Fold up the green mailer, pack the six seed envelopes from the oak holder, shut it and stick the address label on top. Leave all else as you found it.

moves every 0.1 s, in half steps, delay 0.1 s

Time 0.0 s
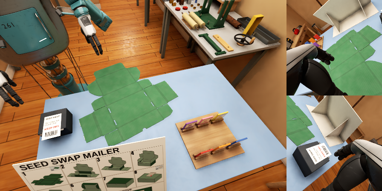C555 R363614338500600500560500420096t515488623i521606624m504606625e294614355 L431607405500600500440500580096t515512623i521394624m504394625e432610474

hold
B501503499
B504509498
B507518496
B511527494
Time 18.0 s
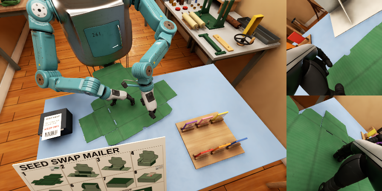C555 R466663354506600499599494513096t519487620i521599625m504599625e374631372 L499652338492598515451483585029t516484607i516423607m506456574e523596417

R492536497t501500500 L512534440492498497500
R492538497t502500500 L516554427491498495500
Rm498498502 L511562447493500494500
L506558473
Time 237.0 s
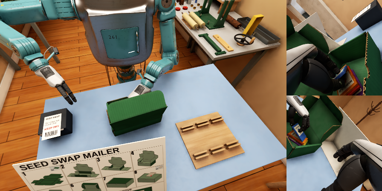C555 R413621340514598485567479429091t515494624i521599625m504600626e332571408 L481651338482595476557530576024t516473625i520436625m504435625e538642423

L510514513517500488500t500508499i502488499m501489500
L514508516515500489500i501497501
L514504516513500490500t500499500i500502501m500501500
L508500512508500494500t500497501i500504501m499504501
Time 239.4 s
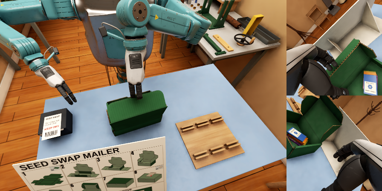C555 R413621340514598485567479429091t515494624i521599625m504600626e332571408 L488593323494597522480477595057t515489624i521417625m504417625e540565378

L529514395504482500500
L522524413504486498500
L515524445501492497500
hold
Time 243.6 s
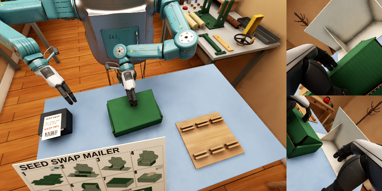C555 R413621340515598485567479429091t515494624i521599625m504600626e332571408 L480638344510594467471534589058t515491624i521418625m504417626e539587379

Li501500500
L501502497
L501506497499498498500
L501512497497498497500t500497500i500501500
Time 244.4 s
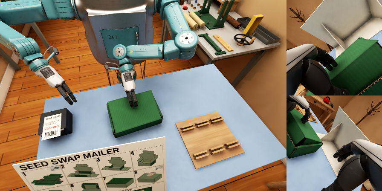C555 R413621340515598485568479429091t515494624i521599625m504600626e332571408 L479639347506598483469519593060t515491624i521417625m503415626e541588380

L495508513541500514500
L497510508529500511500
L498510505521500508500i500499500
L500510504518500505500
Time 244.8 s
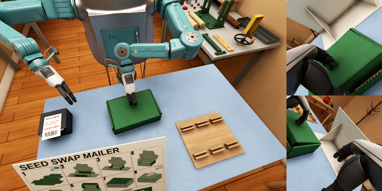C555 R413621340515598485567479429091t515494624i521599625m504600626e332571408 L478640350497600509468491594064t515493624i521416625m503413625e544589381

L499512503513500505500
L499516503m500502500
L499520503
L499522503
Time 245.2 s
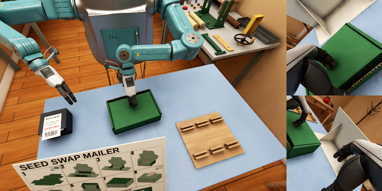C555 R413621340515598485567479429091t515494624i521599625m504600626e332571408 L477643351494599516469483593064t515493624i521415625m503414625e544591381

L499522503
hold
Lm501500501
Li501497501m501499502
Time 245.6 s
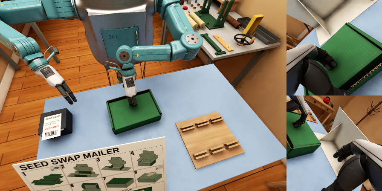C555 R413621340515598485567479429091t515494624i521599625m504600626e332571408 L477643351494599514468485594063t515493624i521417625m503416625e544591381

hold
Li501496501
Lm501498502
Li500495500
hold
Li500494500m501497502
hold
L497518503
L499514503i500494500m501497502
L499510503i501494500
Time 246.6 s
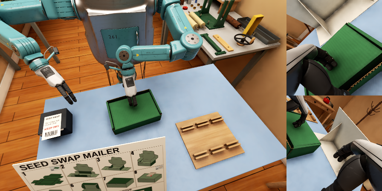C555 R413621340515598485568479429091t515494624i521599625m504600626e332571408 L477643351495599514468486594063t515493624i521416626m503415625e544591381

L499506503i501494499
L499502503m501497501
L498498501i500499500
L500494500i499503500
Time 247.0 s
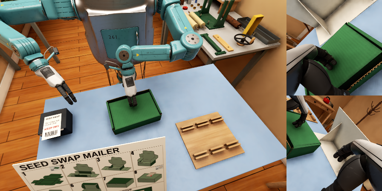C555 R413621340515598485567479429091t515494624i521599625m504600626e332571408 L477643351495599515468484593067t515493624i522410625m504413626e544591381

L499490498i499505500
L500486500t500499500i499503500m500501499
L500484500m500502499
L500472500497500499500e500478496
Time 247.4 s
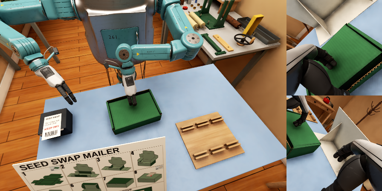C555 R413621340515598485567479429091t515494624i521599625m504600626e332571408 L477640351494598516469483593065t515493624i521414625m504413626e544589381

L500454500492500497500
L500440500489500496500
L500436500489500496500e496444491
L500452500492500497500e497444493
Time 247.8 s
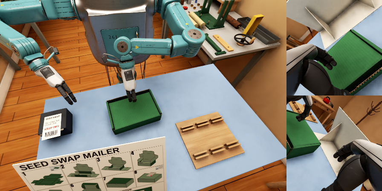C555 R413621340515598485567479429091t515494624i521599625m504600626e332571408 L477630351496599511468489594064t515493624i521414625m504414626e544581379

L500478500e498470496
hold
hold
hold
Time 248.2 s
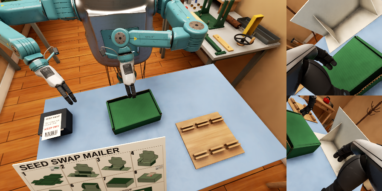C555 R413621340515598485568479429091t515494624i521599625m504600626e332572408 L477626351497600508468491594064t515493624i521414625m504414626e544577379

hold
B500499501
B501496511
B502491526
B503485542
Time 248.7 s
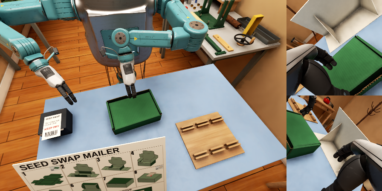C555 R414621339515598485569479431091t515494624i521599625m504600626e332571402 L479626351497600508466491594064t515493624i521414625m504414626e545577381

B504480555
B505477563
B506477564
B505478560
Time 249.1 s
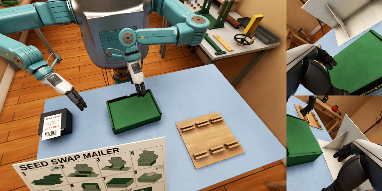C555 R428621329517598488580479444091t515494624i521599625m504600626e336571376 L489626353496600507450491586064t515493624i521414625m504414626e549577394

B504482552
B503486539
B502492523
hold
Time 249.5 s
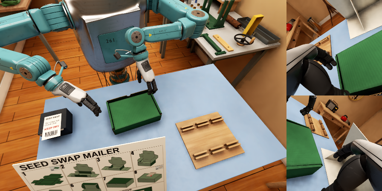C555 R440621323519598491587479456091t515494624i521599625m504600626e342571359 L498626355495600507439491578064t515493624i521414625m504414626e551577404

hold
hold
hold
hold
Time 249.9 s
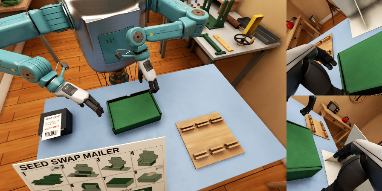C555 R441621323519598491587479456091t515494624i521599625m504600626e342571359 L498626355495600507438491578064t515493624i521414625m504414626e551577404

R471498480517516514500t500505500i500495500m500496500 L546496523493518499500
R442496458533530529500t500506500i500494500m500493500 L589492546488534497500
R431494454540534535500i500495500m500490500 L609492558485540496500
R429494453542536534500t500507500i500493500m500494500 L609492556485542496500e601494652
